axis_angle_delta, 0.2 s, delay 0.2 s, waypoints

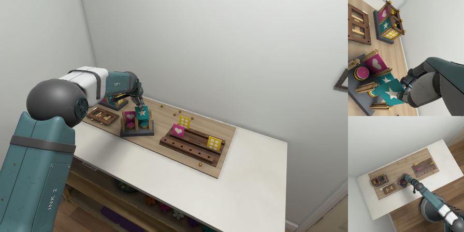R 492 -574 182, -14 -24 -96, 84 -54 1, 0, tips 15 40 124, 24 54 125, 6 52 125. Base. Camera -145 -155 724, 55 -56 -62, -69 -73 4

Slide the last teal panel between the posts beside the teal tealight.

position: 0.1 0.2 -0.2; thumb: 0.1 0.8 -0.3; index: -0.1 -0.3 -0.1; middle: 0.0 -0.5 -0.2
base: 0.0 0.0 0.0
